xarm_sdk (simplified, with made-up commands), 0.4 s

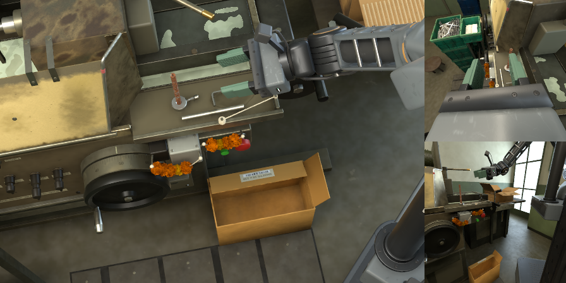R 15 576 1066, -62 73 -27, 73 67 12, 50. Camera -461 198 2188, 29 27 -92, 57 -82 -6
arm.set_servo_cartesian([15.2, 575.7, 1065.8, 156.4, -72.7, 155.0])
arm.set_gripper_position(452)

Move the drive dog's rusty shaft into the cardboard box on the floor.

arm.set_servo_cartesian([5.2, 615.8, 1063.3, 147.6, -86.8, 154.5])
